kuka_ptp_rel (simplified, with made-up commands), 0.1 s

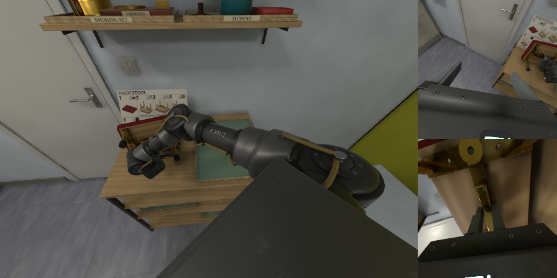R joints 79 -1 -124 72 -83 -78 119, 697 -157 944, 92 -34 -20, -19 7 -98, 19. L joints 1 108 27 138 -55 -6 -47, 475 393 1265, 79 -17 -59, -27 -96 -9, 110. Torso joints 791. Base. Head -41 46. Camera 113 -52 1488, 52 -45 -72, -66 -76 0

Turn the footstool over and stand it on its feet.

R: PTP_REL {A1 -1.56, A2 -0.28, A3 -0.63, A4 -2.17, A5 2.92, A6 -3.72, A7 -1.82}
R: GRIP(0.0)
L: PTP_REL {A1 0.16, A2 -0.31, A3 -0.11, A4 -0.02, A5 -0.16, A6 0.01, A7 -0.21}
